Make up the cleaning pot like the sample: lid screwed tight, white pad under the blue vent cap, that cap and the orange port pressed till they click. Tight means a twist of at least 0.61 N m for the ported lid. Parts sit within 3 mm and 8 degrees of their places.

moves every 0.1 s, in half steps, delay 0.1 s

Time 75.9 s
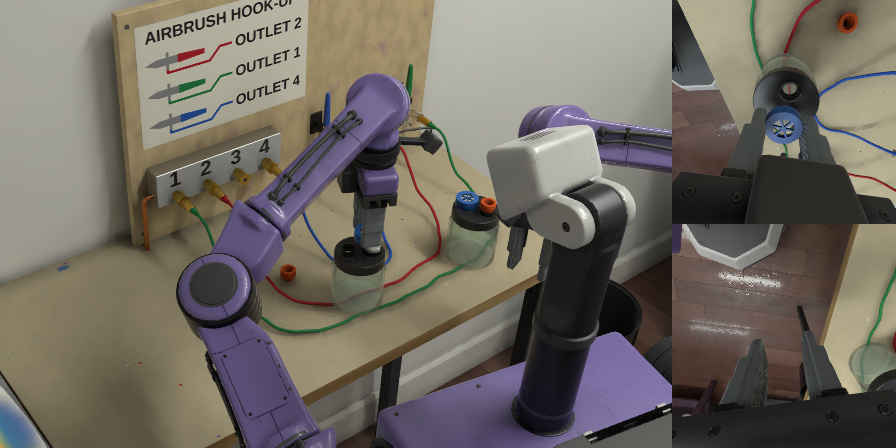C538 R584728523501600500417500555035e666681508 L528729541500600501478499597035e481708480

hold
L502502501498500499500
L506504502497500500500
L510510503
L513514503
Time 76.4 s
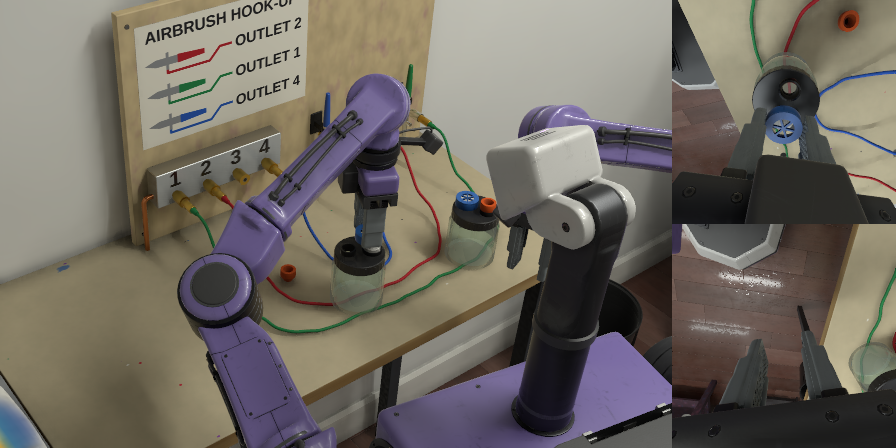C538 R583728523501600500417500555035e666681509 L528730541500600500478500597035e481708480

L513518503
L509520502
L504522501
L503522500
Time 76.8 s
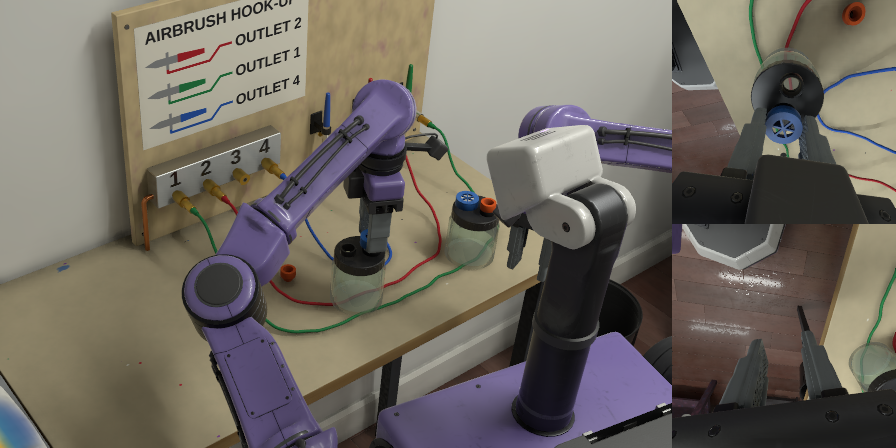C538 R584728523501600500417500555035e666681509 L530733541500600500478500597035e482710481

L500522500
L500522500
L500518500
L500518500
